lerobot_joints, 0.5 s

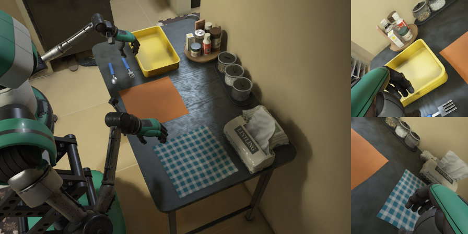R joints 28 34 -40 132 16 -93 46, 426 -96 119, 0 -1 -100, 99 10 0, 39, tips 15 21 124, 21 74 125, 4 76 125, -12 76 122, -28 78 109. L joints 8 37 14 109 38 -77 3, 492 407 100, 0 0 -100, -100 -4 0, 32, tips 15 -23 124, 21 -70 125, 4 -71 125, -12 -72 122, -28 -74 109. Torso joints 241. Base. Camera 278 -775 1127, 21 58 -79, 93 -37 -2
{"right_j1.pos": 27.7, "right_j2.pos": 34.5, "right_j3.pos": -39.9, "right_j4.pos": 131.7, "right_j5.pos": 15.7, "right_j6.pos": -93.5, "right_j7.pos": 46.2, "right_grip.pos": 41, "right_thumb_x.pos": 14.7, "right_thumb_y.pos": 21.1, "right_thumb_z.pos": 123.8, "right_index_x.pos": 20.9, "right_index_y.pos": 74.1, "right_index_z.pos": 125.3, "right_middle_x.pos": 4.1, "right_middle_y.pos": 76.0, "right_middle_z.pos": 124.9, "right_ring_x.pos": -12.4, "right_ring_y.pos": 76.1, "right_ring_z.pos": 121.8, "right_little_x.pos": -27.7, "right_little_y.pos": 78.3, "right_little_z.pos": 109.2, "left_j1.pos": 8.0, "left_j2.pos": 37.2, "left_j3.pos": 14.0, "left_j4.pos": 109.1, "left_j5.pos": 37.7, "left_j6.pos": -77.4, "left_j7.pos": 3.2, "left_grip.pos": 34, "left_thumb_x.pos": 15.3, "left_thumb_y.pos": -22.9, "left_thumb_z.pos": 124.1, "left_index_x.pos": 20.9, "left_index_y.pos": -69.5, "left_index_z.pos": 125.2, "left_middle_x.pos": 4.2, "left_middle_y.pos": -70.9, "left_middle_z.pos": 125.0, "left_ring_x.pos": -12.4, "left_ring_y.pos": -72.2, "left_ring_z.pos": 121.6, "left_little_x.pos": -27.5, "left_little_y.pos": -74.1, "left_little_z.pos": 109.2, "t1.pos": 241.3, "forward.pos": 0.0, "left.pos": 0.0, "turn_left.pos": 0.0}

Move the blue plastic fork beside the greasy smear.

{"right_j1.pos": 29.8, "right_j2.pos": 27.3, "right_j3.pos": -47.3, "right_j4.pos": 129.7, "right_j5.pos": 9.7, "right_j6.pos": -95.9, "right_j7.pos": 47.8, "right_grip.pos": 44, "right_thumb_x.pos": 15.3, "right_thumb_y.pos": 18.1, "right_thumb_z.pos": 124.0, "right_index_x.pos": 20.9, "right_index_y.pos": 75.0, "right_index_z.pos": 125.5, "right_middle_x.pos": 4.0, "right_middle_y.pos": 76.3, "right_middle_z.pos": 125.4, "right_ring_x.pos": -12.4, "right_ring_y.pos": 75.9, "right_ring_z.pos": 121.7, "right_little_x.pos": -27.6, "right_little_y.pos": 78.1, "right_little_z.pos": 109.2, "left_j1.pos": 3.8, "left_j2.pos": 37.0, "left_j3.pos": 18.1, "left_j4.pos": 103.1, "left_j5.pos": 40.3, "left_j6.pos": -70.9, "left_j7.pos": -3.2, "left_grip.pos": 35, "left_thumb_x.pos": 15.3, "left_thumb_y.pos": -22.0, "left_thumb_z.pos": 124.0, "left_index_x.pos": 20.9, "left_index_y.pos": -71.2, "left_index_z.pos": 125.0, "left_middle_x.pos": 4.2, "left_middle_y.pos": -71.1, "left_middle_z.pos": 125.8, "left_ring_x.pos": -12.5, "left_ring_y.pos": -72.2, "left_ring_z.pos": 121.7, "left_little_x.pos": -27.5, "left_little_y.pos": -74.0, "left_little_z.pos": 109.2, "t1.pos": 241.3, "forward.pos": 0.0, "left.pos": -0.1, "turn_left.pos": 0.0}
